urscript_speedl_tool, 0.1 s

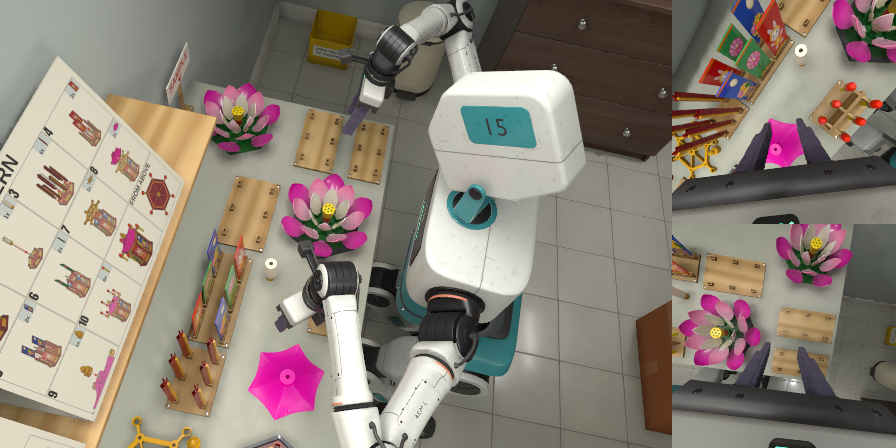R 166 1057 873, -21 98 4, 17 0 99, 50. L 47 1118 392, -24 97 7, 81 16 57, 46. Base. Camera 1265, 11 87 48, 99 -12 0

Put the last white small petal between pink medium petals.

halt
